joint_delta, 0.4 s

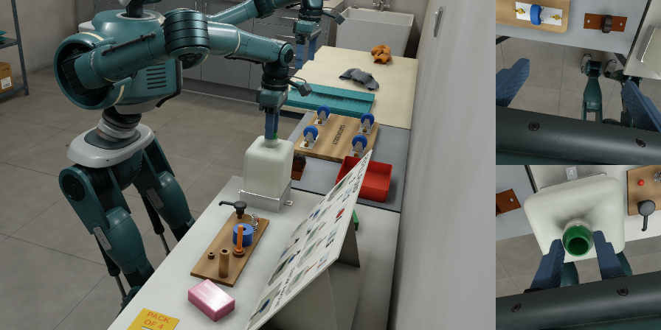R joints 117 8 -112 91 -64 74 -111, 430 22 206, 2 0 -100, 9 -100 0, 36. L joints 124 60 -99 101 -69 106 -137, 417 307 332, 0 0 -100, 0 -100 0, 110. Torso joints 382. Base. Camera 811 -1091 707, -33 83 -46, 91 40 7

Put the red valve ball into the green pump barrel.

R513515512501510520490496 L500499500500500500500500
